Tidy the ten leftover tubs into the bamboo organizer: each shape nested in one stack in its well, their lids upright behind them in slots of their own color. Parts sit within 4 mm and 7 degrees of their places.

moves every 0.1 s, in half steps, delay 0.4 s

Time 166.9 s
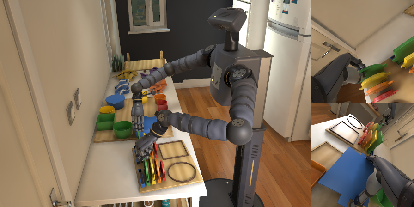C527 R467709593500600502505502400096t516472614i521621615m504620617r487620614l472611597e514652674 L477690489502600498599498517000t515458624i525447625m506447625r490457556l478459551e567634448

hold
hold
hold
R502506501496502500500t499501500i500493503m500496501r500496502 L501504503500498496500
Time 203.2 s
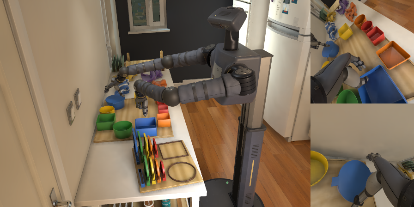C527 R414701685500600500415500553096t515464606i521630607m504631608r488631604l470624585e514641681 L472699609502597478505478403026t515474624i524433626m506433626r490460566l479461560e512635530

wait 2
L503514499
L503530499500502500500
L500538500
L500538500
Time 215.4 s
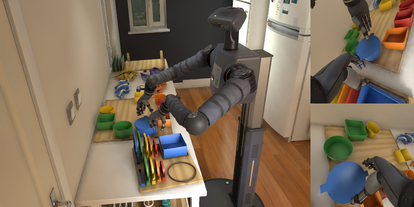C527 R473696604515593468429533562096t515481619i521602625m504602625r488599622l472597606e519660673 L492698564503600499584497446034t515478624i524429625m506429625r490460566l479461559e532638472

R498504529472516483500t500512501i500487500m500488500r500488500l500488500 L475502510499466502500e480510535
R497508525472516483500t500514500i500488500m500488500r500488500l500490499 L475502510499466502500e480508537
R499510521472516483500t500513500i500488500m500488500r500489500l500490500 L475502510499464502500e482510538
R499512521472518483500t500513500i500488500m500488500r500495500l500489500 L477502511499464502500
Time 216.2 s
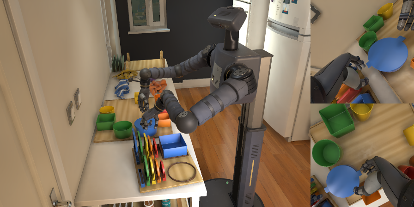C527 R472695616523565428458573553050t515507624i521572625m504572625r488568622l472575609e532661688 L481699568501600500600499498034t515478624i524429625m506429625r490460566l479461559e524645487

R499512519472516483500t501517496i500490497m500495498 L488500504500484500500
R499512519472516483500t500503500i501500500m500499500 L495500502500492500500
R502512518471516485500t501507499i500497500m500498500
R502514518471516485500t501515495i500494498m500496499
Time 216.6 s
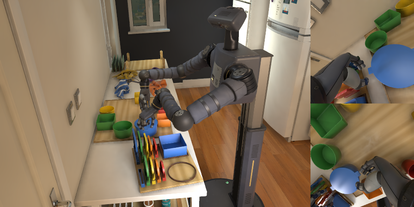C527 R472697620519546413474588541029t515522624i521566625m504566625r488566622l472568609e538663692 L476699570500600500597500522034t515478624i524429625m506429625r490460566l479461559e521648496

R501516515474516484500t500498501i500503501m500502501
R502524501480512486500i500505501m500503501
R504532484485508490500
R501532475491506497500
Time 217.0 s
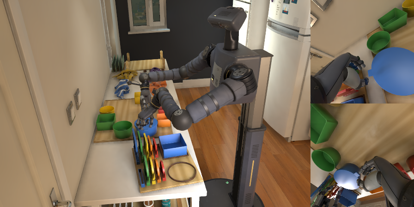C527 R471699624512524404489597523016t516532623i521562625m504563625r488566622l472568609e544666693 L475699570500600500596500528034t515478624i524429625m506429625r490460566l479461559e520649499

R501526475498502499500
R502514484
hold
hold
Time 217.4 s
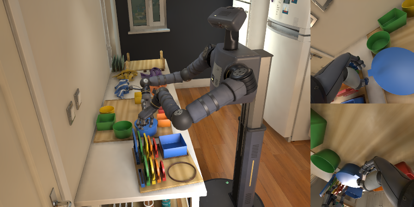C527 R471704623506509401499600509021t515529624i521565625m504565625r488566622l472568609e547670691 L475699570500600500596500527034t515478624i524429625m506429625r490460566l479461559e520649499

hold
hold
R502500488 L500522504500502500500
R503500475500502500500 L501542509e504516508
R504500472 L502550507e504516508
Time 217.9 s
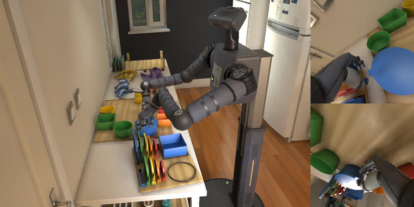C527 R471707620505509401500600509021t515529624i521565625m504565625r488566622l472568609e547672689 L475699570500600500596500527034t515478624i524429625m506429625r490460566l479461559e520649499

R505500476 L499548502
R504500484 L500546500
L501538498
L501520498
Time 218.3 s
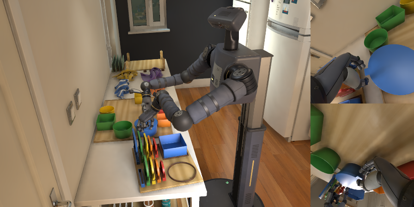C527 R472707617504509400500600509021t515529624i521565625m504565625r488566622l472568609e547673689 L475705572500600500596500526034t515478624i524429625m506429625r490460566l479461559e521651500

R500500500 L500506500
L500500500
Rt500504500i500496500m500495500r500496500l500496500
Rt500505500i500495500r500495500l500495500
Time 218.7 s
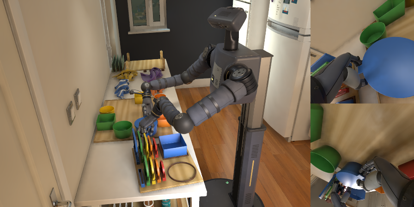C527 R472707614504509400500600509021t515529624i521565625m504565625r488566622l472568609e547674688 L475714571500600500596500527034t515478624i524429625m506429625r490460566l479461559e522655501

Rt500505500i500495500m500494500r500495500l500495500
Rt500504500i500494500m500494500r500495500l500495500
Rt500504500i500495500m500494500r500495500l500495500
Rt500504500i500494500m500494500r500495500l500495500
Rt500504500i500494500m500494500r500495500l500495500
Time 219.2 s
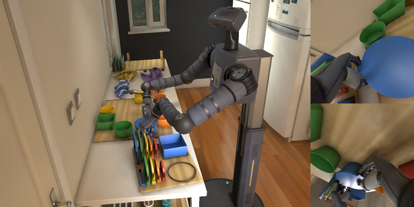C527 R472707614504509400500600509016t515531624i521562626m504562626r488563622l472565609e547674688 L475714571500600500596500527034t515478624i524429625m506429625r490460566l479461559e523655501

Rt500504500i500494500m500497500r500495500l500495500
Rt500501499i500498499m500498499r500493500l500493500 Lt500496500i500505500m500504500
Rt502518493i499491496m500495497r500494500l500494500 Lt500495500m500505500
Rt504533483i499483491m501490494 Li500505500m500505500
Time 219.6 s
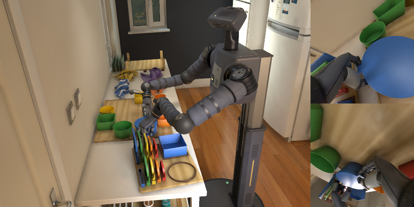C527 R472707614504509400500600509004t515536624i521556626m504555626r488557622l472559609e547674688 L475714571500600500596500527034t515478624i524429625m506429625r490460566l479461559e523655501

Rt506543474i498479487m501488493 Lt500496500i500506500m500505500
Ri500478487 Lt500497500i500505500m500505500
R500498500i502475487m501486493r500499500l500499500 Lt500497500i500506500m500505500
Rt506539477 Lt500497500i500506500m500505500
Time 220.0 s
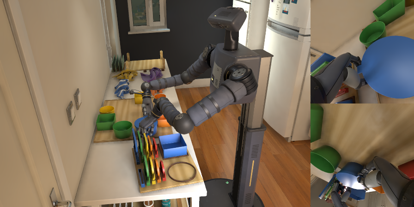C527 R472707614504509400500600509000t515537624i521552626m504553626r488550622l472552609e547674688 L475714571500600500596500527028t515475624i524432626m506432625r490460566l479461559e523655501

Lt500496500i500506500m500505500
Li500506500m500505500
Lt500496501i500506500m500506500
Lt500496500i500506499m500506499
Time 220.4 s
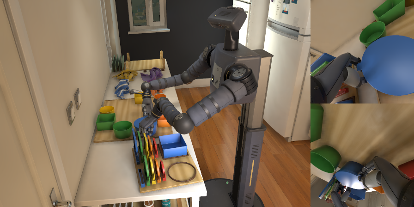C527 R472707614504509400499600509000t515541623i520553625m503553625r488548622l472550609e547674688 L475714571500600500596500527018t515471624i524438626m506438626r490460566l479461559e523655501

Lt500495500m500506499
Lt500494500i500501500
Li500499500m500502500
Lt500495500
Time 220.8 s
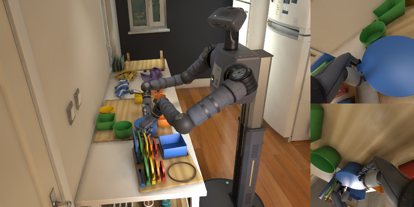C527 R472707614504509401499600509000t515541623i520553626m501553625r488547622l472549609e547674688 L475714571500600500596500527007t515467624i524445626m506444626r490460566l479461559e523655501

Lt500495498i499503499m500501499
Lt502481492i497511496m499509495r500499498l500499498
R500502496 Lt504468482i495518492m498516490r500500497l501500497
R501504492 Lt504466481i495519491m498517490
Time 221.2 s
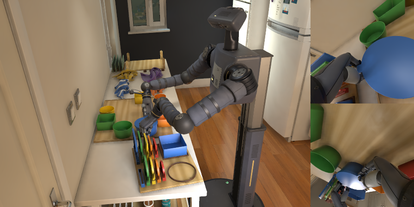C527 R472707615505509401499600509000t515541623i520553626m501553625r488547622l472549609e547674688 L475714571500600500596500527000t516461625i524448626m506450625r490460566l479461559e523655501

R502504490 Lt506462475i494522488m498518488r500500497l501500497
R501504485 Lt506463476r500500497
R501504485 Lm498516489l500500498
Lr500500497l500500498
